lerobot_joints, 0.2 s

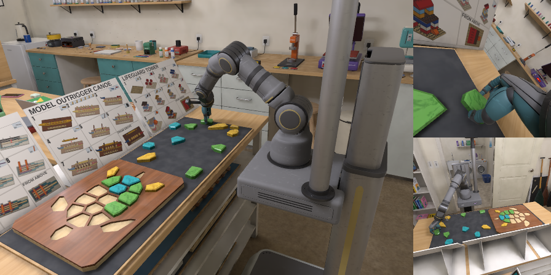R joints -2 46 -32 91 -16 25 68, 522 -268 27, 0 0 -100, 31 -95 0, 23, tips 13 14 104, 13 61 105, 5 37 57. Torso joints 505. Base. Camera -136 915 589, 44 -78 -44, -88 -47 -4
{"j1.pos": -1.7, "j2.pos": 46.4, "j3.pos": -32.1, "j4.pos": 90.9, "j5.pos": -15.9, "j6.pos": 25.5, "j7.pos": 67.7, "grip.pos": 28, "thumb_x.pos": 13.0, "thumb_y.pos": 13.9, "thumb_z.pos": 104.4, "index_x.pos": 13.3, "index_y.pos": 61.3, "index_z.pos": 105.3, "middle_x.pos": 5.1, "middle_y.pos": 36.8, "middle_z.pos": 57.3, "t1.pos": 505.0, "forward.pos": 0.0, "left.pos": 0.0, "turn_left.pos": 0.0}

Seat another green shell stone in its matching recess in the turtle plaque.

{"j1.pos": -1.7, "j2.pos": 42.3, "j3.pos": -32.2, "j4.pos": 90.9, "j5.pos": -16.2, "j6.pos": 28.8, "j7.pos": 65.6, "grip.pos": 10, "thumb_x.pos": 14.0, "thumb_y.pos": 28.3, "thumb_z.pos": 101.6, "index_x.pos": 14.9, "index_y.pos": 47.2, "index_z.pos": 102.2, "middle_x.pos": 5.2, "middle_y.pos": 36.8, "middle_z.pos": 55.1, "t1.pos": 505.1, "forward.pos": 0.0, "left.pos": -0.1, "turn_left.pos": 0.0}
